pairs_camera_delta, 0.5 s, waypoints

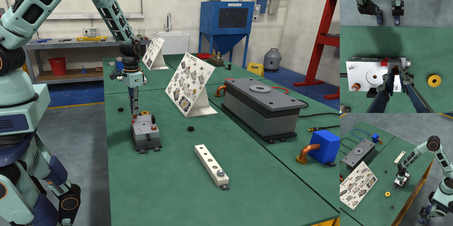R -164 -16 1047, -1 90 43, -53 -37 76, 14. Base. Camera 552, 0 -90 -43

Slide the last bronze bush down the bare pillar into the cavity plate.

position x=+0 y=+18 z=+9 rotation rx=+0.0 ry=-0.1 rz=+0.1 grip=+1 | base forward=+0 left=+0 turn_left=+0.0
